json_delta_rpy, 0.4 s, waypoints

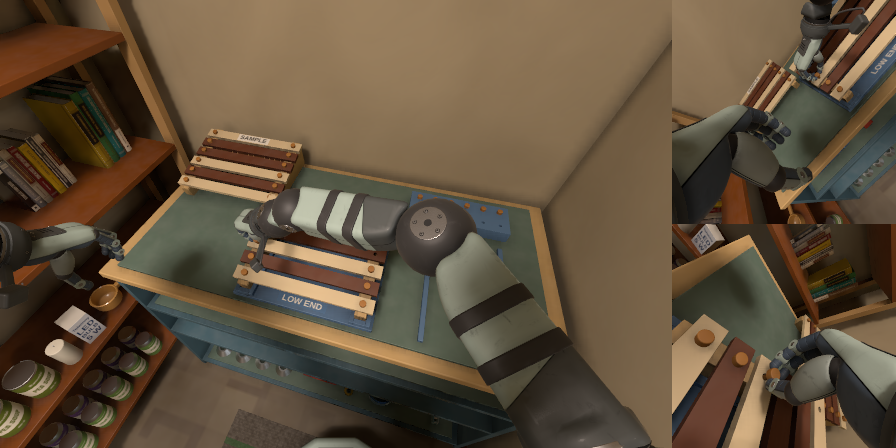R 575 190 111, 26 -3 -96, 50 86 11, 6, tips 11 28 104, 20 49 105, 5 46 104, -8 36 47. L 396 380 257, 1 -1 -100, -94 34 -1, 45, tips 13 -11 104, 18 -68 105, 3 -68 106, -11 -68 102. Base. Head 0 49. Camera 131 2 671, 66 0 -75, 0 -100 0

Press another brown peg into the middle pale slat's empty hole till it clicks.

{"right": {"position": {"x": 1.6, "y": 10.1, "z": 15.3}, "rotation": {"roll": -0.1, "pitch": 0.1, "yaw": 0.0}, "grip": 0.11, "thumb": {"thumb_x": -0.1, "thumb_y": -0.9, "thumb_z": -0.1}, "index": {"index_x": -0.2, "index_y": 1.8, "index_z": 0.0}, "middle": {"middle_x": 0.0, "middle_y": 2.1, "middle_z": 0.0}, "ring": {"ring_x": 0.0, "ring_y": -0.8, "ring_z": 0.7}}, "left": {"position": {"x": 0.2, "y": 0.2, "z": 0.0}, "rotation": {"roll": 0.0, "pitch": 0.1, "yaw": -0.2}, "grip": 0.56, "thumb": {"thumb_x": 0.1, "thumb_y": 0.4, "thumb_z": -0.2}, "index": {"index_x": 0.1, "index_y": 0.2, "index_z": -0.2}, "middle": {"middle_x": 0.0, "middle_y": -0.2, "middle_z": 0.0}, "ring": {"ring_x": 0.0, "ring_y": -0.2, "ring_z": 0.0}}, "base": {"forward": 0.1, "left": -0.3, "turn_left": 0.0}, "head": {"pan": -0.1, "tilt": -0.1}}
